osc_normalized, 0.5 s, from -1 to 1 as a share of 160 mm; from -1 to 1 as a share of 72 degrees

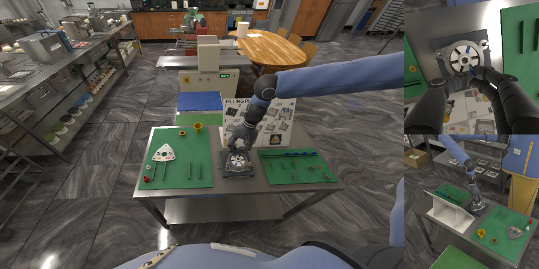R 587 -204 110, -2 13 -99, 25 96 12, 0, tips 0 -8 177, 15 11 178, -15 6 177. Base. Camera 137 -9 722, 68 -2 -73, -3 -100 0

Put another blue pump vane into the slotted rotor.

[-0.003, 0.010, -0.020, -0.003, 0.004, 0.000, 0.99, 0.000, 0.000, 0.000, 0.000, 0.000, 0.000, 0.000, 0.000, 0.000, 0.000, 0.000, 0.000]
